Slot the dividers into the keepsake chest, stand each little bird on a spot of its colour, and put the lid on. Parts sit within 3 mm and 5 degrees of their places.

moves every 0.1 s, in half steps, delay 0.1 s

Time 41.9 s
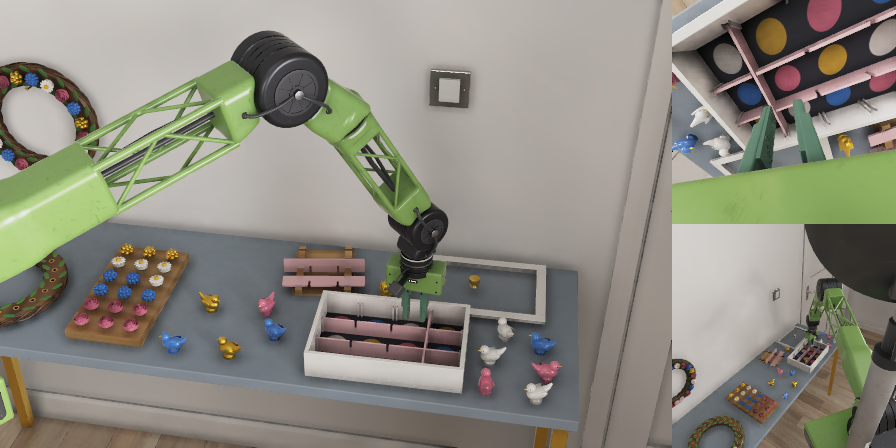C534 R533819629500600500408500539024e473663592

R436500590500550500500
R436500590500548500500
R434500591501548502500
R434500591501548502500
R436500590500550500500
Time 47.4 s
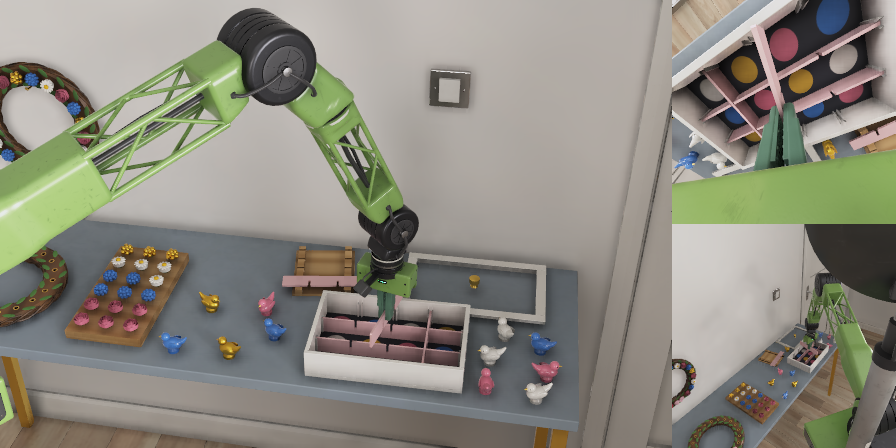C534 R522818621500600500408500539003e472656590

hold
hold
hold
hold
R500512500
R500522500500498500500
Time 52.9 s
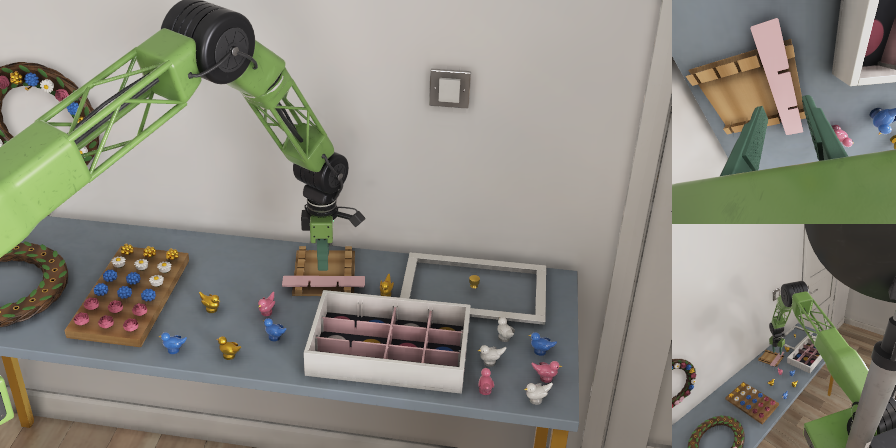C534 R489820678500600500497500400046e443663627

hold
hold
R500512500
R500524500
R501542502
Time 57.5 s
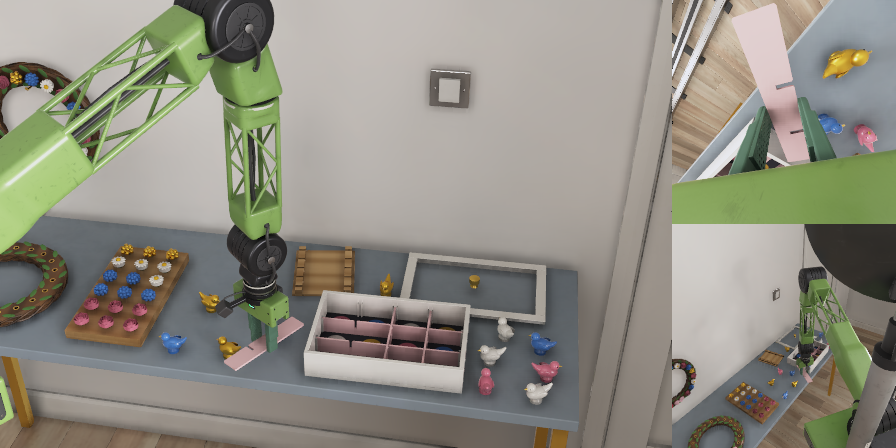C534 R460825611500600499429500570035e455647607

hold
hold
R500512500
R500528500
R501544502
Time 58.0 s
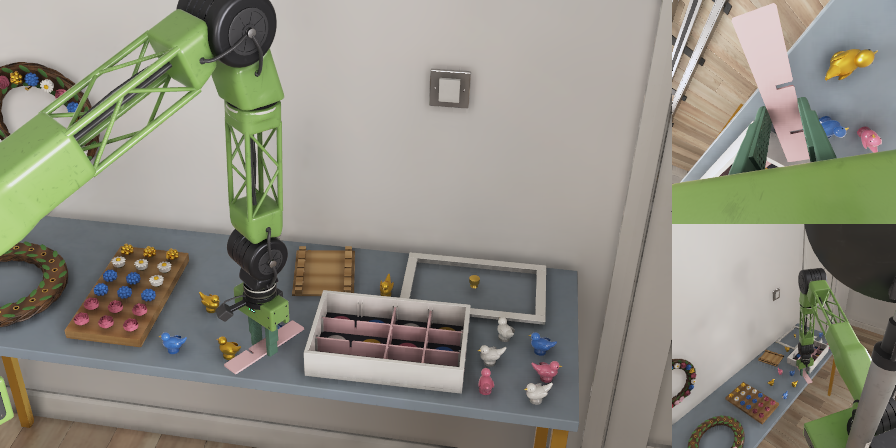C534 R460827611500600500429500570035e456650608

R501550502
R500544500
R500532500
R499522498
R500516500502500499510
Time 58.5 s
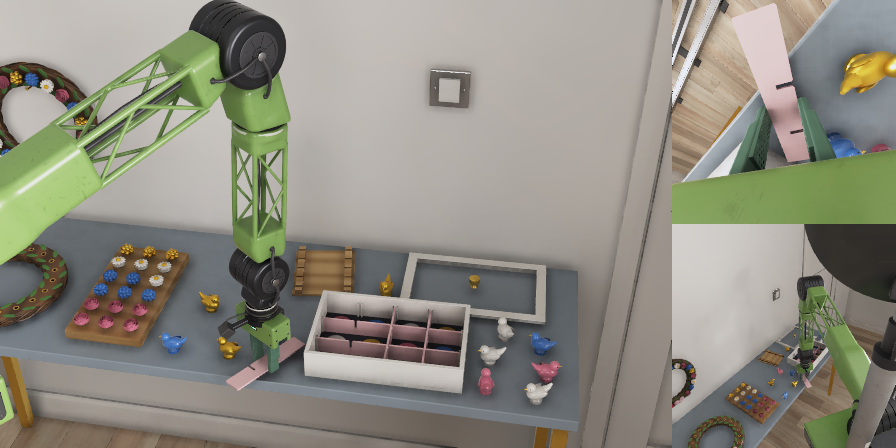C534 R460838611500600500429500570035e458660610

R500508500502500499507
R500502500
hold
R500500500
R500488500
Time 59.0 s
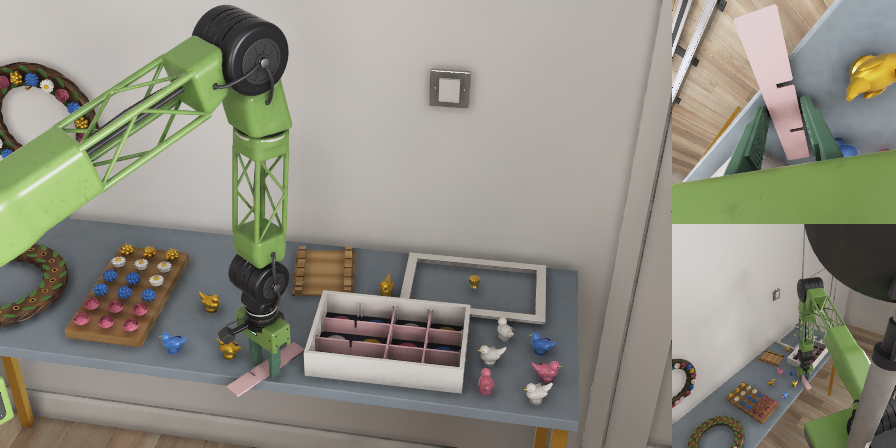C534 R460840611500600500429500570042e459661610

R500474500
R500452500
R500436500
R500428500
R500430500
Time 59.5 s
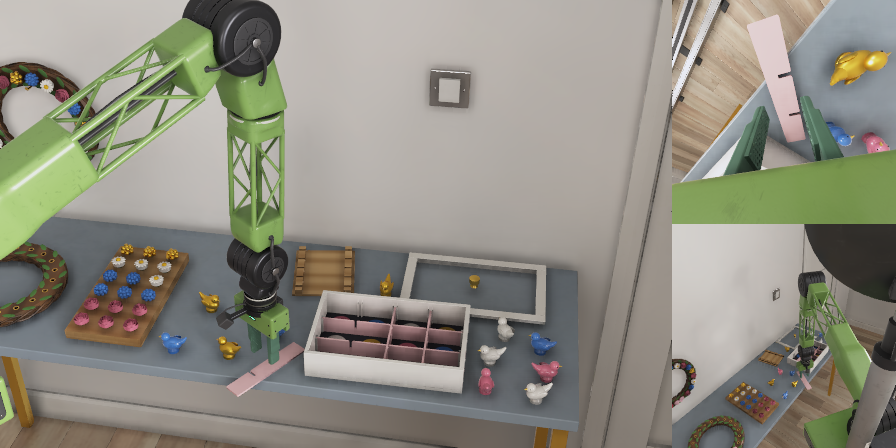C534 R460826611500600501429500570042e455647607

R500446500
R500466500
R500484500
hold
hold
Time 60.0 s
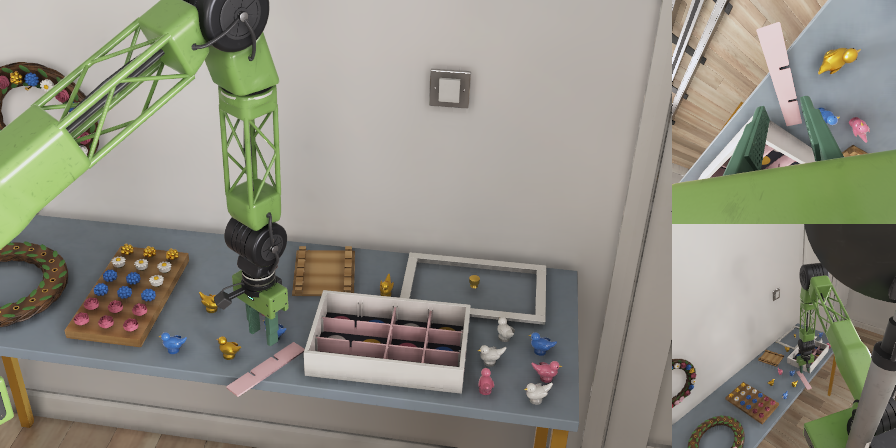C534 R460818611500600500429500570042e452639605

hold
B502496498
B509487494
B518474488
B526463482
B531458479
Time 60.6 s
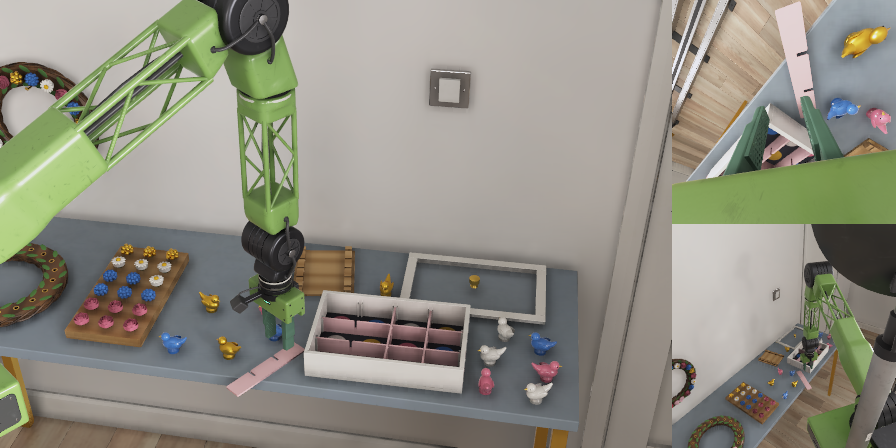C534 R479817602500600500432500573042e468639598

B530459480
B525466484
B517478489
B507491495
hold
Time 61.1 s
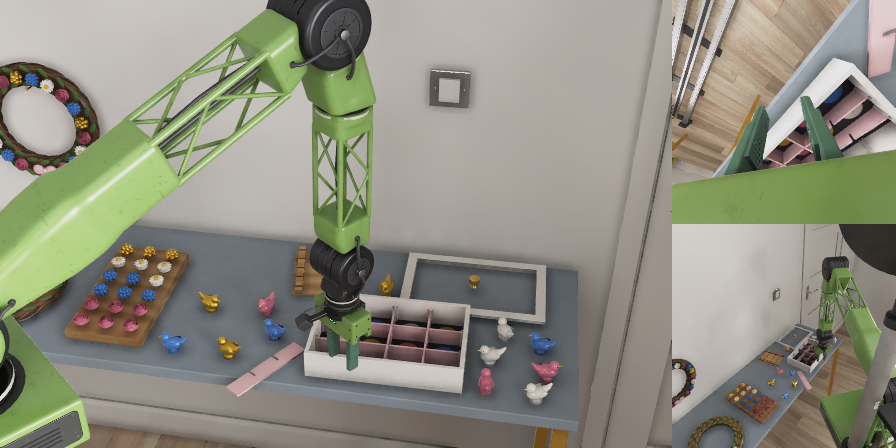C534 R500818592500600500435500576042e492639587

hold
hold
hold
hold
hold
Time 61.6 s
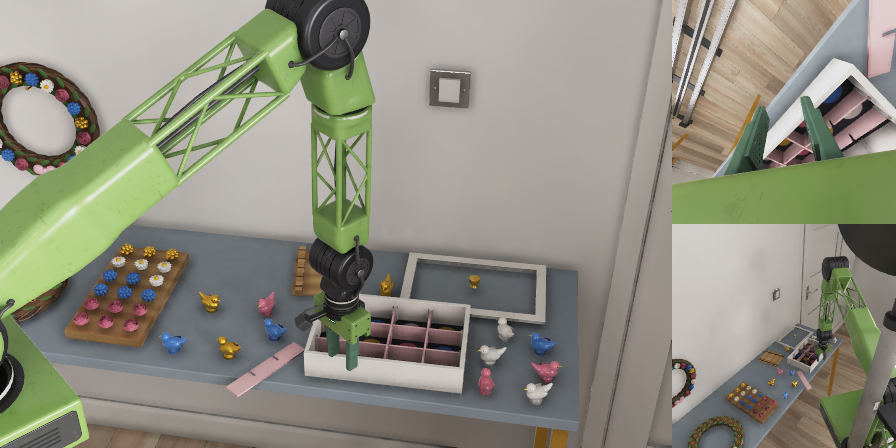C534 R499818593500600500435500576042e491639587

hold
R497502497497500503484
R492502496496500506500
R489504498496500508500
R487504498497498510500
R487504498498498511500
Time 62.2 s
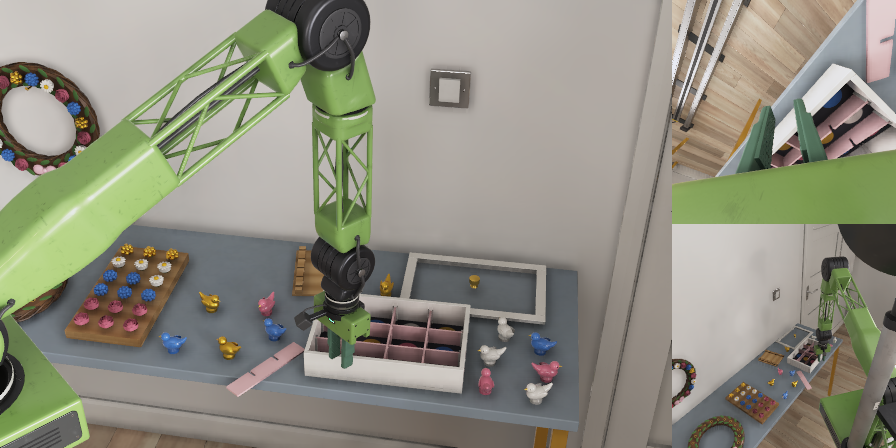C534 R497818592495600497435499576026e491640588

R477506493493500517500
R464508489490498527500
R459510491492498532500
R455510492500500536500
R454510497507500538500
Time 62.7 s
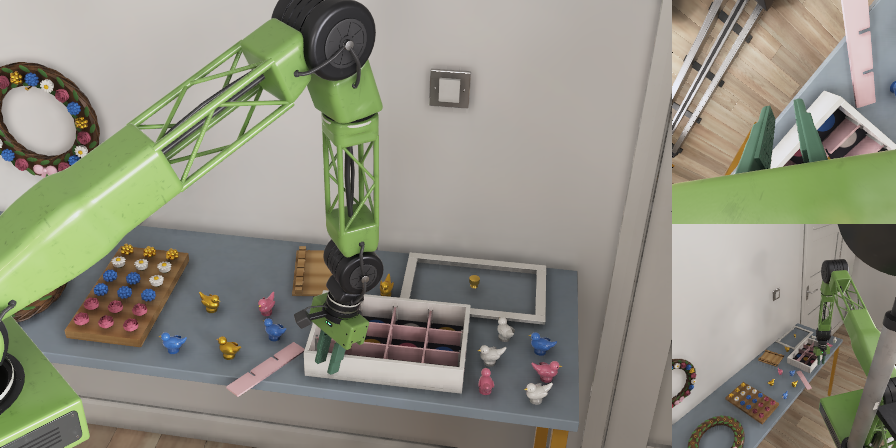C534 R488820590471595492435487575026e495645587

R455510499513500538500
R456508501519502538500
R458506502525504536500
R459506504529506534500
R461504505535508532500
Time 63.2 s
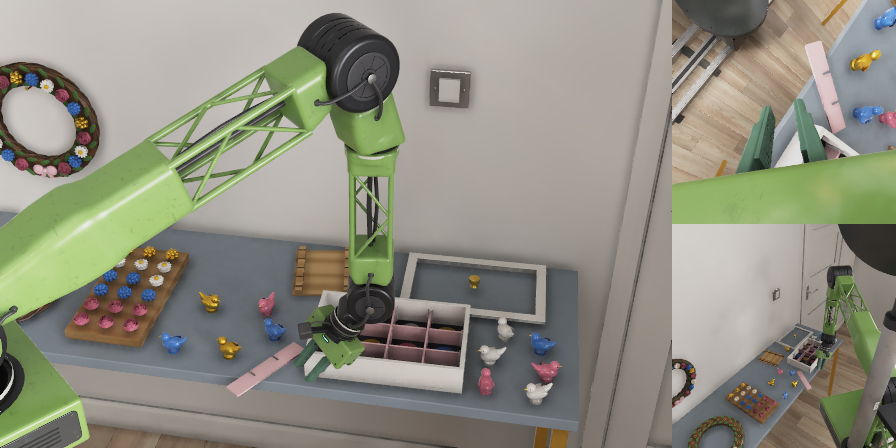C534 R476823590441580509447453571026e505657579

R463502504539510533500
R465502504541510532500
R466502506540512530500
R466500506541512528500
R470500504544514523500
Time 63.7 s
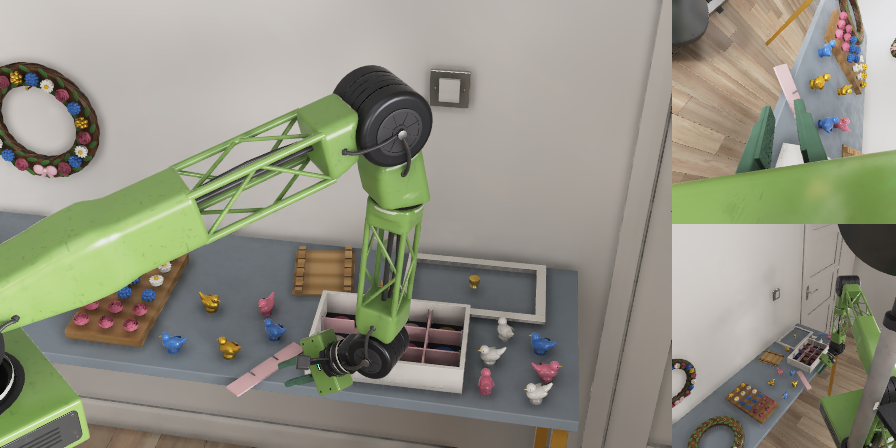C534 R466823592424551540471419550026e517675567

R472500504543516521500
R472498504545516518500
R472500504545516518500
R473508503545516518500
R473520503542516517500
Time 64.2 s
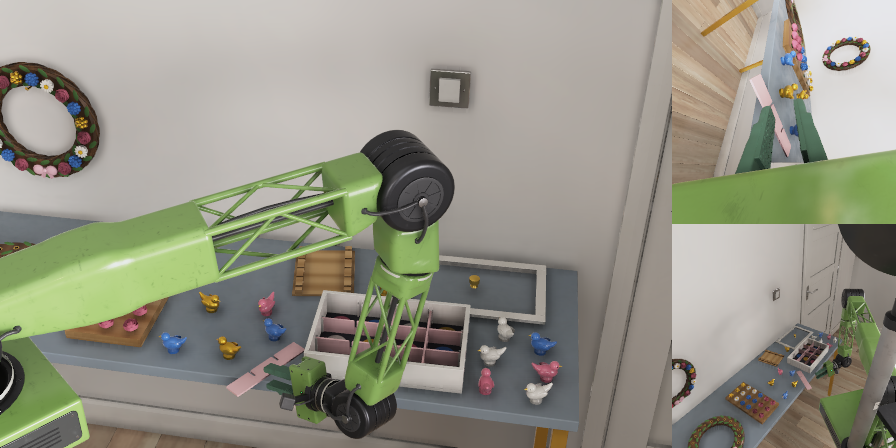C534 R459823593425516565493401515026e524700559

R478536503530512513500
R483550506517506507500
R487550506508502504500
R491544505
R497526503
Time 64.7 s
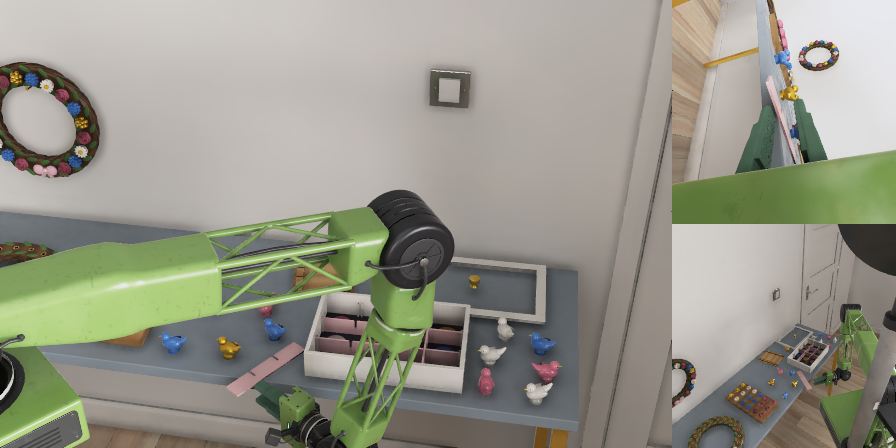C534 R455835594429500570500400500026e524722559

hold
hold
hold
hold
R492500507
R484500516
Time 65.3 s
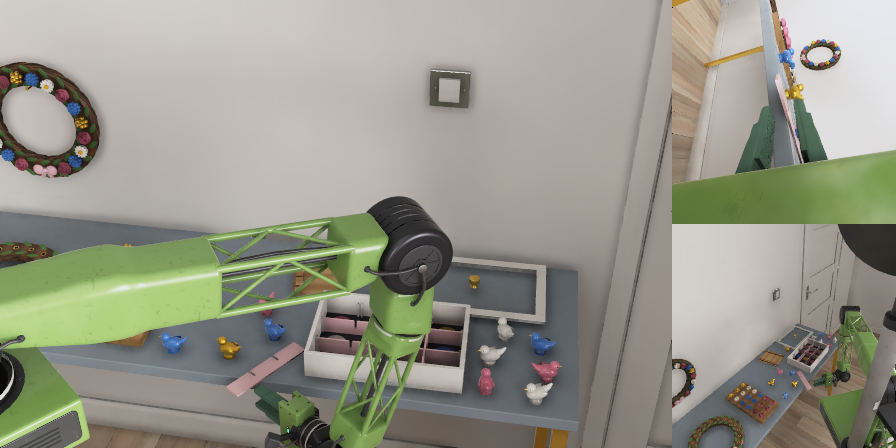C534 R454836595429500570500400500026e524723560

R478500522
R477500525
R477500525500502500500
R476500523
R478500521
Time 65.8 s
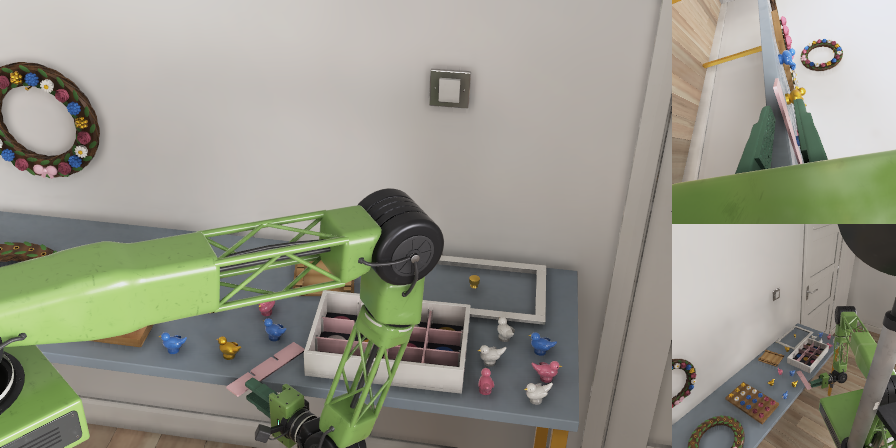C534 R448836600429500571500400500026e520724569

R481500519500500500474
hold
R497500503
hold
hold
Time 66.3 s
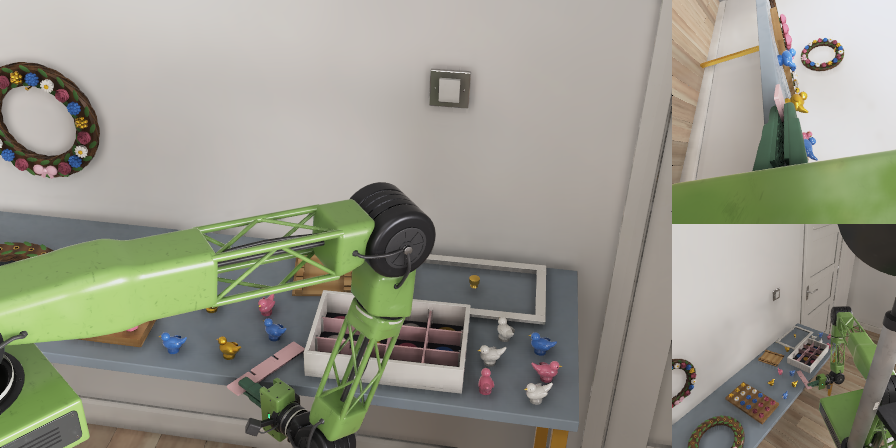C534 R445836603429500571500400500003e518725572

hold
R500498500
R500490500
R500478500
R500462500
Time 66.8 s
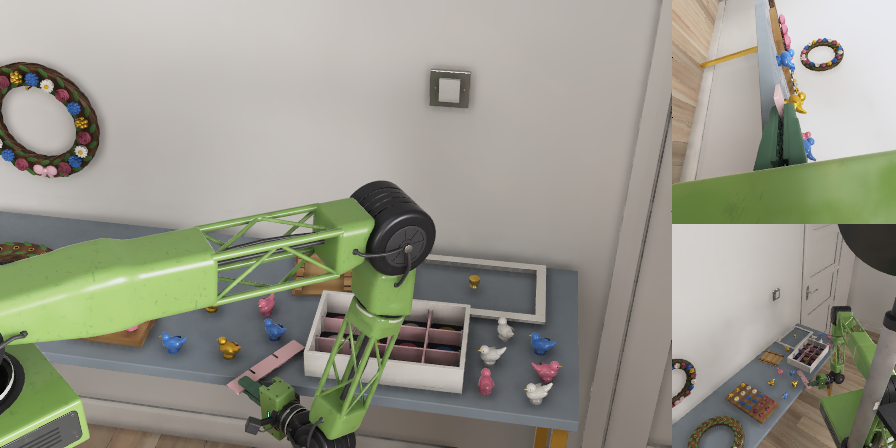C534 R445834603429500571500400500003e518722572

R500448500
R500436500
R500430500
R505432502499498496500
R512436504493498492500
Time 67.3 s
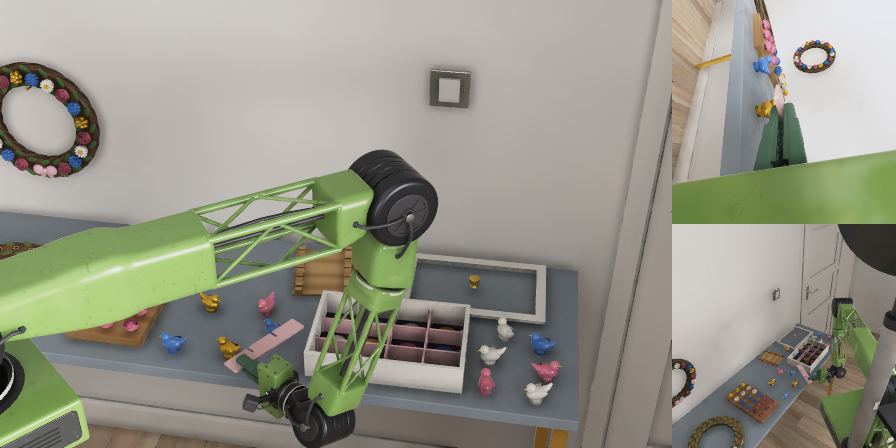C534 R446817604429502571499400501005e518705573

R527450510485496482500
R539468514477494472500
R546484518474494467500
R548492517471494466500
R550496515471492466500
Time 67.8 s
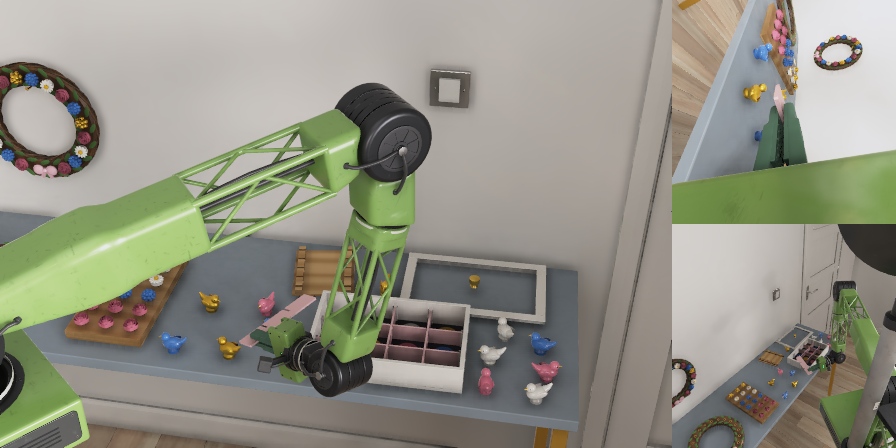C534 R457809608431537562471407522003e513674574

R550496515471490466500
R551498514471490466500
R553498513471490466500
R553502513473492465500
R553506513476492466500
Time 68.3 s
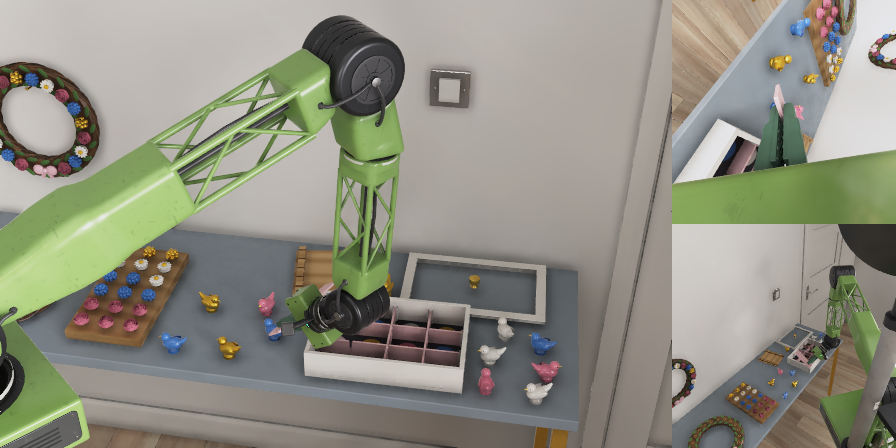C534 R470808611442568545444427538003e502650580

R555508513477492466500
R557506512479492465500
R557506512477490466500
R555506511478490467500
R549508508479492469500
